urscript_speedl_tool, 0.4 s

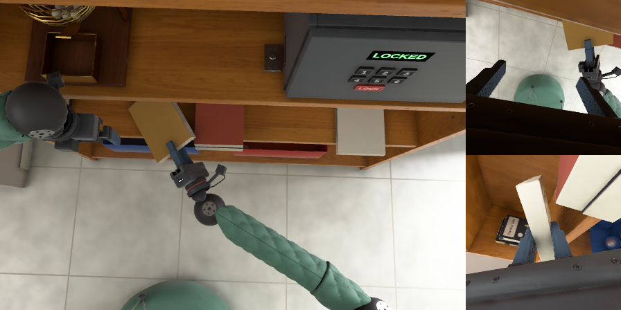R -165 989 205, -50 2 87, 43 87 23, 24. L -314 759 172, 0 100 0, 100 0 -3, 110. Camera 1550, 0 98 18, 100 0 0

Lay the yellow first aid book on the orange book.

speedl(in_tool([0.019, -0.035, -0.001, 0.02, 0.01, 0.40]), a=5) # right
rq_move(255) # right
speedl(in_tool([-0.001, -0.001, -0.001, 0.00, 0.00, 0.00]), a=5) # left
rq_move(0) # left
